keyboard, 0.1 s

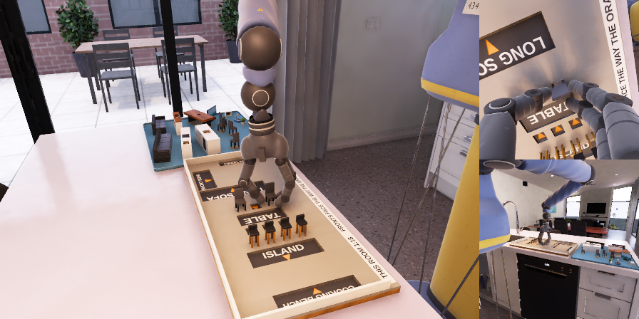R 60 473 733, 10 99 -2, 98 -10 -16, 24, tips 0 -24 176, 15 24 178, -15 21 178. Base. Camera 515, -1 45 89, 100 3 0

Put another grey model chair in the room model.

> r9
